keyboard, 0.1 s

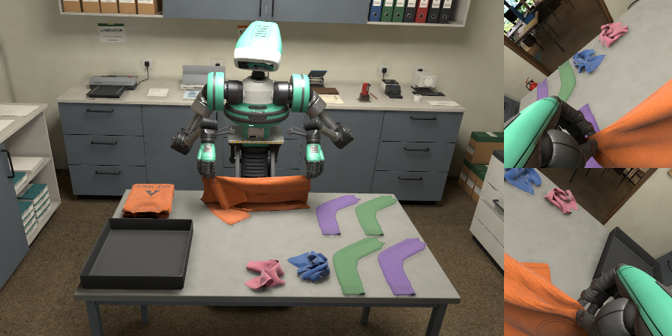R -149 845 1650, 0 100 2, 3 2 -100, 0, tips 19 42 122, 24 58 127, 4 56 126, -13 49 122, -27 50 110. L 277 844 1675, -1 100 1, -3 -1 100, 0, tips 17 -46 121, 22 -59 126, 4 -52 123, -12 -50 122, -27 -52 109. Base. Camera 1012, 1 44 90, 100 -3 0

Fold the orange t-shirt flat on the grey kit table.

R> f9 s7 i1 x1 L> f9 s6
